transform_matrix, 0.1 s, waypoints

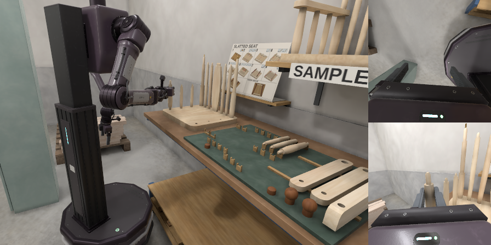R 450 -101 944, 94 33 5, 33 -94 0, 23. L 188 269 574, -1 23 -97, -29 -93 -22, 110. Base. Camera -567 -951 1162, 77 55 -32, 59 -80 3
right matrix: -0.047 0.331 0.943 0.450 -0.015 -0.944 0.330 -0.101 0.999 0.001 0.050 0.944; gripper: 0.023
left matrix: 0.956 -0.292 -0.007 0.188 -0.283 -0.932 0.227 0.269 -0.073 -0.215 -0.974 0.574; gripper: 0.110
base: 0.000 0.000 0.000

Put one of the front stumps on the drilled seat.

right matrix: -0.047 0.330 0.943 0.450 -0.014 -0.944 0.329 -0.101 0.999 0.003 0.049 0.936; gripper: 0.000
left matrix: 0.958 -0.286 -0.006 0.188 -0.278 -0.934 0.225 0.269 -0.070 -0.214 -0.974 0.574
base: 0.000 -0.001 0.000
